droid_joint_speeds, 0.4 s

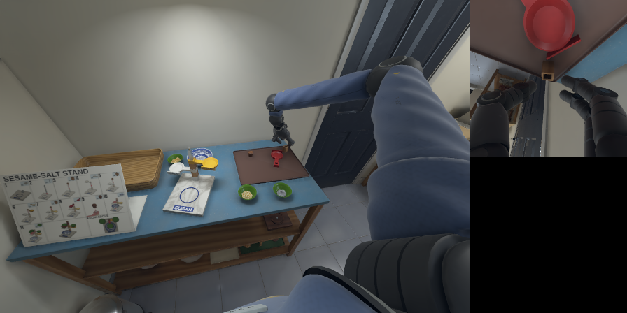R joints 109 52 -132 87 -74 -19 109, 829 -679 85, 15 -53 -84, 96 28 0, 44, tips 0 -34 176, 15 33 178, -15 33 178. Torso joints 727. Base. Head -22 40. Camera 136 -40 702, 71 -28 -65, -37 -93 0

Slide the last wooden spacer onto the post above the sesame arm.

[-0.06, 0.00, 0.00, -0.02, 0.05, -0.04, -0.01, 0.71, 0.000, 0.000, 0.000, 0.000, 0.000, 0.000, 0.000, 0.000, 0.000, 0.000, 0.000, 0.000, 0.000, 0.00, 0.00]
